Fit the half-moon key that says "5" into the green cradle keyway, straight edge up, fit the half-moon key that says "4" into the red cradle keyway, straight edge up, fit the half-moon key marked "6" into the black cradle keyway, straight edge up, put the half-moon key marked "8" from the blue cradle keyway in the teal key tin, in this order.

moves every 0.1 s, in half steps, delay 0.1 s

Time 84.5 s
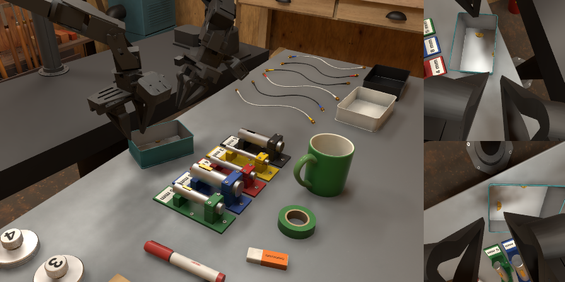C533 R462601421508599507555490583030 L486596448460585467473523594018

R516482516487396494500 L585396561431564466500
R516486516489396496497 L583398565431562461500
R516482514489394496500 L575406558435554461500
R518480515491396497500 L564418547445544464500
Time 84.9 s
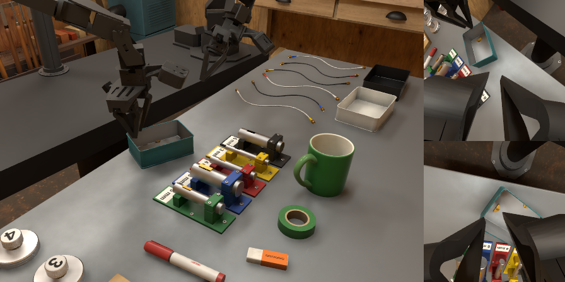C533 R463601422505600505498496600027 L499584458461579453517556581018

R518482515492406497500 L546438533460528474500
R516486514494422498500 L528454518475514485500
R509494510497448497500
R504500506497470497500
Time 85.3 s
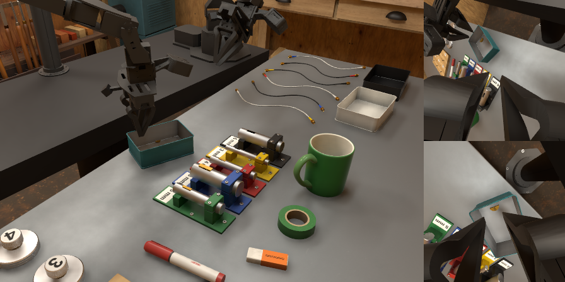C533 R464601423502600503451499587027 L504579462463576446533565569018

R504498506499486497500
R502498505
hold
hold
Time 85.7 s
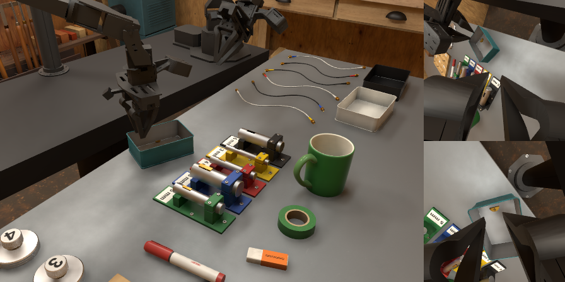C533 R464602423502600502449499586027 L504579462463576446533565569018

R512504502507496498500
R519518500511496499500
R516534495511498499500
R512540489506502500500
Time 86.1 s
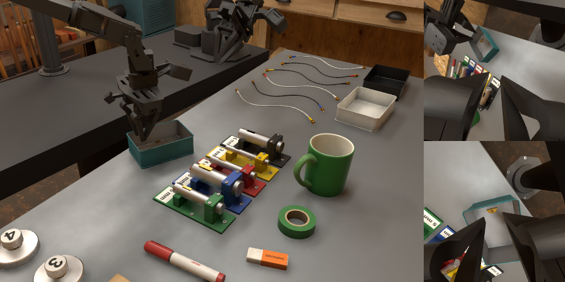C533 R465606424500600506447495585027 L504579462463576446533565569018

R509538492
R503536497
R503524499
R503516497
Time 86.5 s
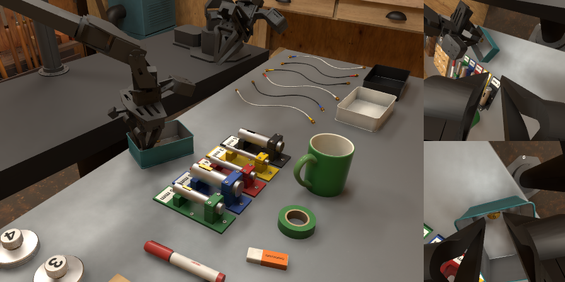C533 R465613423500600507448494585027 L504579462463576446533565569018

R505508498
R505504498
R505500498
R503498497
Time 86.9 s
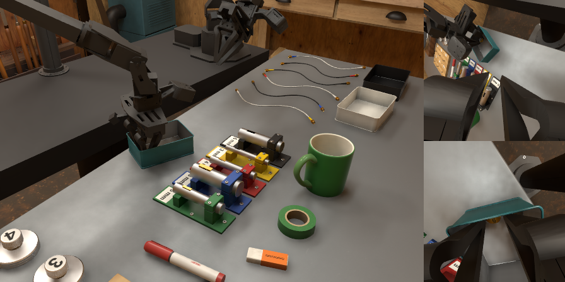C533 R465615423500600507448494585027 L504579462463576446533565569018

hold
hold
R503496497501500498491
hold
hold
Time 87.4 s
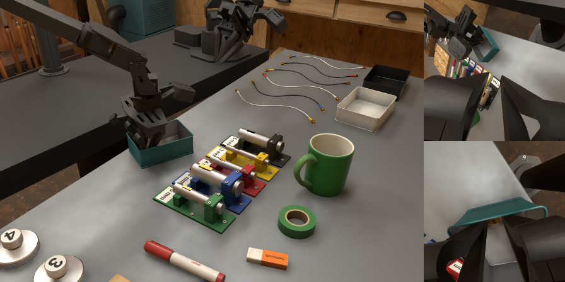C533 R466615423500600507448494585021 L504579462463576446533565569018

hold
R503496497501500498495
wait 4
R510474497502500494500 L503474499
R515452499503500491500 L503474499492500499500
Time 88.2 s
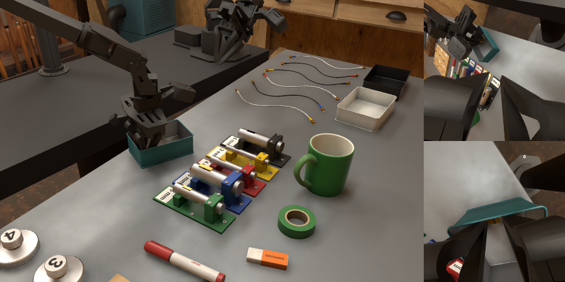C533 R466615423500600507447494585021 L504579462463576446533565569018

R515430501
R513408500
R512396502505508487500
R508396501510522484500 L501474496
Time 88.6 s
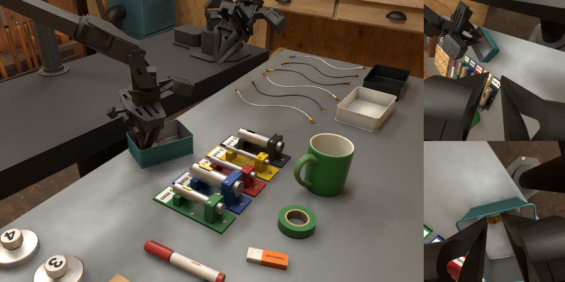C533 R465607423500600508449494586021 L504579462463576446534565568018

R515408501520546479500 L494476481492504497500
R517426500529568478500 L484474461492508499500
R520442496534586482500 L465468429488514498500
R522450497539594492500 L445464401486518497500
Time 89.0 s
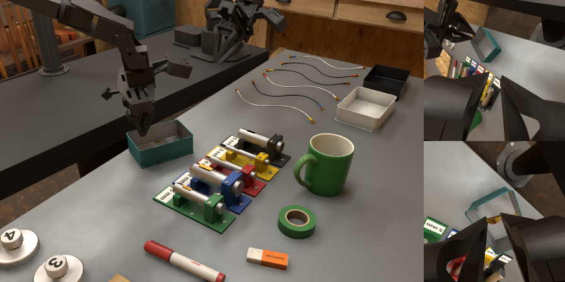C533 R467600424512597519483484597021 L502578457461575446536566566018

R522452499540596499500 L433458382482522498500
R521452501543594504500 L427454375482522498500
R521450501544594507500 L426458377482520498500
R519450500545594509500 L427468386484518499500
